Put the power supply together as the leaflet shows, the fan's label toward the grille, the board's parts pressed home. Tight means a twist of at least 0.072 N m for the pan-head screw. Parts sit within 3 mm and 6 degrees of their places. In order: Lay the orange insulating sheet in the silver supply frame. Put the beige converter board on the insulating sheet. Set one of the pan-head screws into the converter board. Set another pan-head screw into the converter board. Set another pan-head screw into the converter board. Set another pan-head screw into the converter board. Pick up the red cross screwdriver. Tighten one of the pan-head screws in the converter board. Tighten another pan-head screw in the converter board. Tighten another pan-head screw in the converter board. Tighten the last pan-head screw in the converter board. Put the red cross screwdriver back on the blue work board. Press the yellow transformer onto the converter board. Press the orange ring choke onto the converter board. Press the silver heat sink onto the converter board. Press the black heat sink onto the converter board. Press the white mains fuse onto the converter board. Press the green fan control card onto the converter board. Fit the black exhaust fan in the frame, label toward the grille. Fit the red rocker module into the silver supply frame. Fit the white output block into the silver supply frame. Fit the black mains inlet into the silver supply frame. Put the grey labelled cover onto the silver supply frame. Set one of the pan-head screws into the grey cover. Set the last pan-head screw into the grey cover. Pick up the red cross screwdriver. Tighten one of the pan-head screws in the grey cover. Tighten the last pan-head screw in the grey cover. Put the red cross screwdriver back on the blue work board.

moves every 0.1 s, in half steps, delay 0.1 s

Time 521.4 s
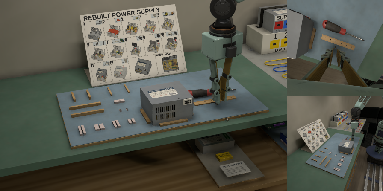C528 R568691606501600500588499548016e652527585

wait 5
R500508500
R500516500
R500522500
R500524500501500502500
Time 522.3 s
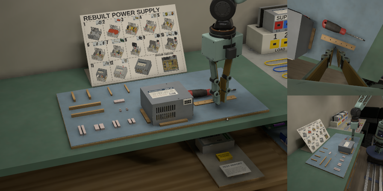C528 R568694606501600500588499548016e651529585

R500518500
R500510500
hold
hold
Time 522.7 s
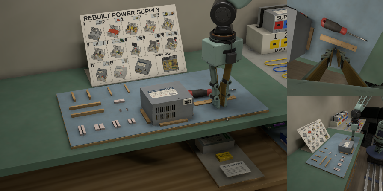C528 R568697606500600500588500548016e650530586

hold
R500500500500500500491
hold
hold
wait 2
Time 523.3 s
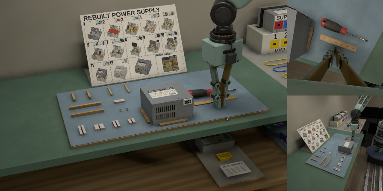C528 R568697606500600500588500548008e650530586

hold
R500500500500500500497
hold
hold
R500496500
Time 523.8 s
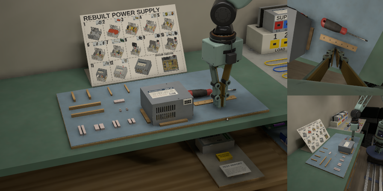C528 R568697606500600500588500548007e650530586

R498490501
R494474501495504498500
R488462502491510496500
R471452510479524491500
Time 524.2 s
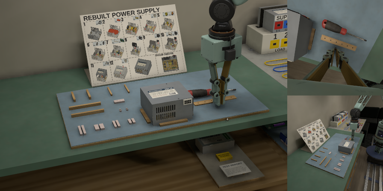C528 R566692607501600497590500544007e651529587

R451446514468536488500
R437444522461540488500
R433442520458542491500
R428444523459542496500
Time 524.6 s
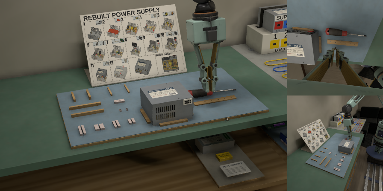C528 R554679610505596472599499517007e646539599

R426446524458542499500
R425452522458542503500
R425460522456544507500
R427470521456544511500
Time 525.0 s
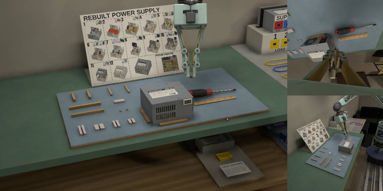C528 R538668614494584447599499486007e642552614

R430486523460542514500
R439508518461542516500
R452526516466538517500
R470534512477526513500
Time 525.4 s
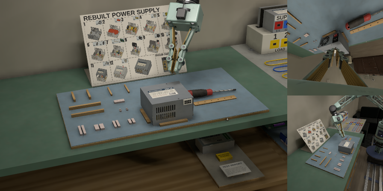C528 R525669618470567432591499459007e643560625

R488526507489514509500
R498516504496508505500
hold
R500500500
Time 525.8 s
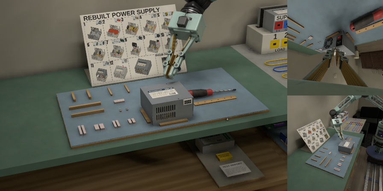C528 R523672619463561430588500453007e643561627

hold
hold
hold
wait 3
R493502488502500496500
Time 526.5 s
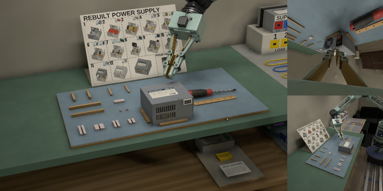C528 R523672619463562431588500453007e643561627

R487504477503500494500
R486506476
R491506484
R494504490
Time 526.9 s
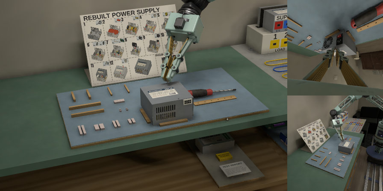C528 R521673615465564431588498453007e641562624

R496502493
R498502497
R499502498
R499504498495500503500
